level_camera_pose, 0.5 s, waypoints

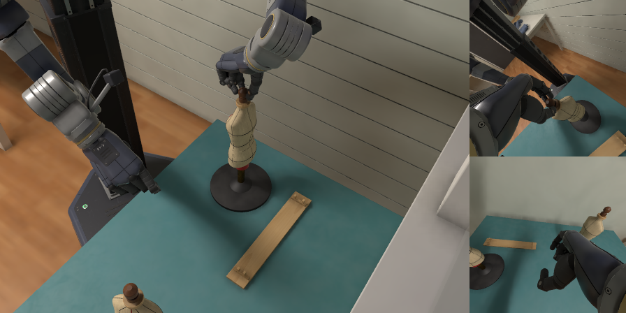R -163 717 549, 34 91 24, 58 0 -82, 30, tips 16 16 107, 16 78 108, 6 44 74, -10 40 66, -22 40 59. L 24 649 727, 0 100 0, 63 0 -77, 17, tips 16 -31 124, 24 -63 125, 6 -63 126, -10 -43 56, -22 -42 51. Base. Camera 989, 1 77 64, 100 -1 0
R459679387534591524558500418030t500500500i500500500m500500500r500500500l500500500 L506662432500600500563500423017t500500500i500500500m500500500r500500500l500500500 B500500500

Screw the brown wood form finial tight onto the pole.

Rt499500500l501500499 L506662432500600500593500463025t500504500i500497500m500495500r500501501l500500501
